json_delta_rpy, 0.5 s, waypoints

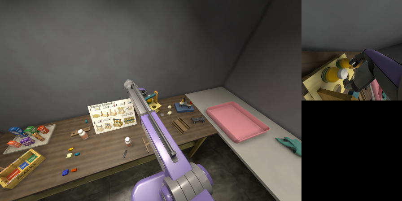R 824 -26 217, -27 -20 -94, 60 -80 0, 48, tips 15 16 122, 24 79 123, 6 79 123, -9 31 78, -18 32 69. Base. Camera 36 145 897, 70 -23 -67, -31 -95 0

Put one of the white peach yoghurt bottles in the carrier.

{"arm": {"position": {"x": -0.5, "y": -0.8, "z": 51.7}, "thumb": {"thumb_x": 0.1, "thumb_y": -0.6, "thumb_z": 0.1}, "index": {"index_x": 0.0, "index_y": -0.2, "index_z": 0.0}, "middle": {"middle_x": 0.0, "middle_y": -0.2, "middle_z": 0.0}, "ring": {"ring_x": 0.2, "ring_y": -0.1, "ring_z": -1.3}, "little": {"little_x": 0.1, "little_y": 0.3, "little_z": 0.9}}, "base": {"forward": 0.0, "left": -0.1, "turn_left": 0.0}}
